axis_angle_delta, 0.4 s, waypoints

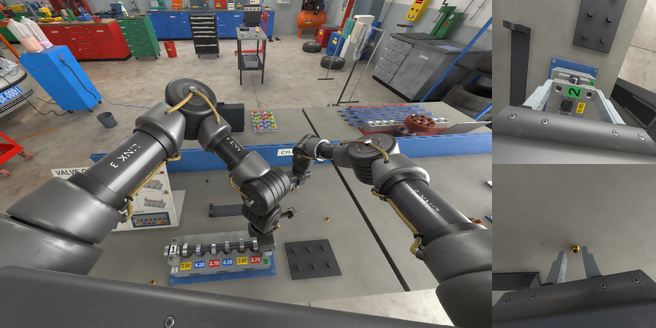R 619 -182 28, 0 0 -100, 37 -93 0, 30. L 310 -38 164, 3 -13 -99, -98 -19 0, 78. Base. Camera 128 8 736, 66 7 -75, 11 -99 0

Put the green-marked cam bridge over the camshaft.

right position: 0.0 0.0 0.0
left position: 0.0 0.1 -1.7; rotation: -0.74 0.67 0.01 0.7; gripper: 7.2
base: 0.0 0.0 0.0
